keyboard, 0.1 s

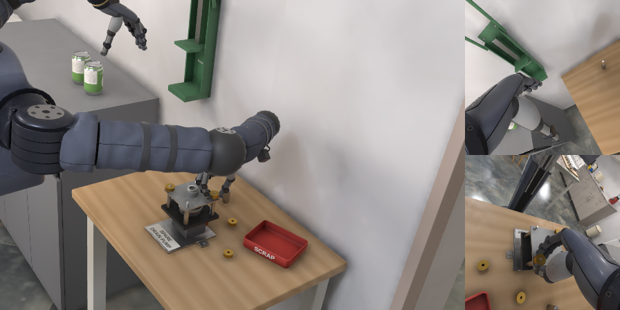R 55 826 1232, 0 100 1, -99 0 -13, 17, tips 16 31 124, 24 63 125, 5 62 124, -10 42 56, -22 42 51. L -222 555 1468, 0 100 0, -76 0 -65, 96, tips 15 12 123, 21 -106 124, 4 -106 125, -13 -107 122, -28 -104 102. Camera 958, 6 50 86, 99 -12 0

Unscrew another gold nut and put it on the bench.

R> q12 x14
